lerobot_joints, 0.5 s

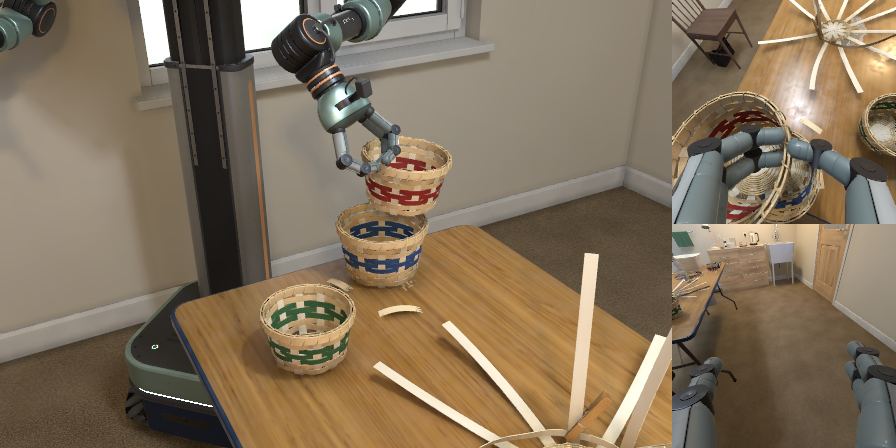R joints -17 29 108 67 -32 46, 515 -254 218, 78 45 -43, 50 -87 -1, 126, tips 0 -75 146, 12 74 147, -12 74 147. L joints -9 48 104 8 -87 158, 424 588 217, 17 62 -77, 85 -49 -20, 0, tips 0 11 129, 12 -7 130, -12 -6 130. Torso joints 821. Camera 1407 856 652, -84 -30 -46, -32 95 -3
{"right_j1.pos": -16.9, "right_j2.pos": 29.1, "right_j3.pos": 107.7, "right_j4.pos": 66.9, "right_j5.pos": -32.0, "right_j6.pos": 46.2, "right_grip.pos": 100, "right_thumb_x.pos": 0.0, "right_thumb_y.pos": -74.9, "right_thumb_z.pos": 145.6, "right_index_x.pos": 11.5, "right_index_y.pos": 73.6, "right_index_z.pos": 146.7, "right_middle_x.pos": -11.5, "right_middle_y.pos": 73.6, "right_middle_z.pos": 146.7, "left_j1.pos": -8.7, "left_j2.pos": 48.4, "left_j3.pos": 103.7, "left_j4.pos": 7.9, "left_j5.pos": -86.8, "left_j6.pos": 157.6, "left_grip.pos": 0, "left_thumb_x.pos": 0.0, "left_thumb_y.pos": 11.1, "left_thumb_z.pos": 129.5, "left_index_x.pos": 11.5, "left_index_y.pos": -7.0, "left_index_z.pos": 129.8, "left_middle_x.pos": -11.5, "left_middle_y.pos": -5.6, "left_middle_z.pos": 129.6, "t1.pos": 820.9}

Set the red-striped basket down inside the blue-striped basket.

{"right_j1.pos": -16.9, "right_j2.pos": 29.1, "right_j3.pos": 107.8, "right_j4.pos": 66.9, "right_j5.pos": -31.9, "right_j6.pos": 46.3, "right_grip.pos": 100, "right_thumb_x.pos": 0.0, "right_thumb_y.pos": -74.9, "right_thumb_z.pos": 145.6, "right_index_x.pos": 11.5, "right_index_y.pos": 73.6, "right_index_z.pos": 146.8, "right_middle_x.pos": -11.5, "right_middle_y.pos": 73.6, "right_middle_z.pos": 146.8, "left_j1.pos": -9.0, "left_j2.pos": 40.1, "left_j3.pos": 107.8, "left_j4.pos": 0.7, "left_j5.pos": -86.6, "left_j6.pos": 150.5, "left_grip.pos": 0, "left_thumb_x.pos": 0.0, "left_thumb_y.pos": -5.5, "left_thumb_z.pos": 117.1, "left_index_x.pos": 11.5, "left_index_y.pos": 6.7, "left_index_z.pos": 121.0, "left_middle_x.pos": -11.5, "left_middle_y.pos": 5.3, "left_middle_z.pos": 121.6, "t1.pos": 820.9}
